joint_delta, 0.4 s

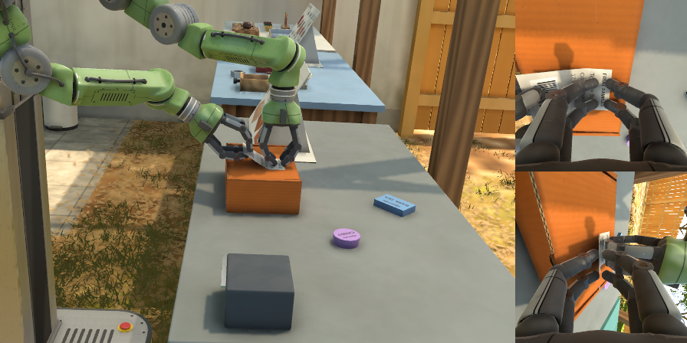R joints -34 -48 54 78 124 46 -137, 480 -65 924, 84 3 -54, 54 2 84, 3, tips 19 -9 147, 18 9 146, -18 8 146, -18 -10 146. L joints -28 30 25 35 34 -107 -115, 562 -63 899, 1 0 -100, 100 3 1, 8, tips 18 13 145, 18 -12 146, -18 -11 146, -18 12 146. Torso joints 820. Base. Camera 435 -1421 1384, 5 93 -36, 100 -3 6

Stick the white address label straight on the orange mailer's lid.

R495493501507495505504528t500483498i500511500m500512500r500481500 L500499495498500504497505t500503501i500497501m500497501r500502501 B500500500
